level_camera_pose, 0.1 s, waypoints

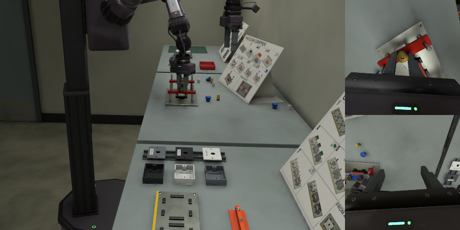R 230 235 1377, 0 100 0, 14 0 -99, 79. L 54 463 1558, 0 100 0, -79 0 61, 24. Base. Camera 1390, 1 36 93, 100 -2 0
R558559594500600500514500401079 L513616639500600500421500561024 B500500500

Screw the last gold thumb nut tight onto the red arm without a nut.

R557559594499600500515500401079 L513616639500600500421500562034
